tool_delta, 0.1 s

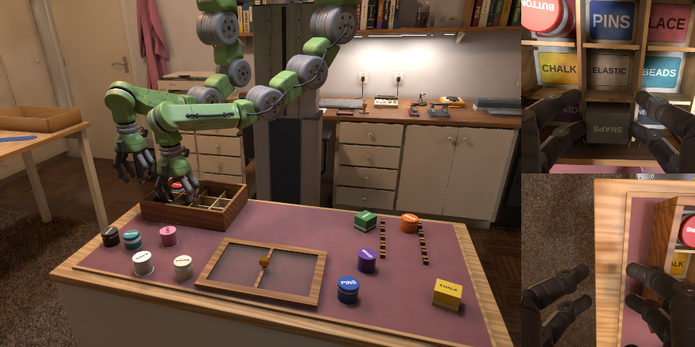R -410 451 1032, 0 100 0, 97 0 -25, 37, tips 19 -26 146, 18 26 147, -18 26 147, -18 -26 146. L -260 492 942, 1 100 3, 95 0 -30, 54, tips 18 35 146, 18 -35 146, -18 -29 146, -18 29 145. Base. Camera 1374, -1 40 92, 100 3 0

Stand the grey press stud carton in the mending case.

R500500500t500500500i500500500m500501500r500500500 L500500499500500500501t500500500i500500500m500503499r500496500 B500500500
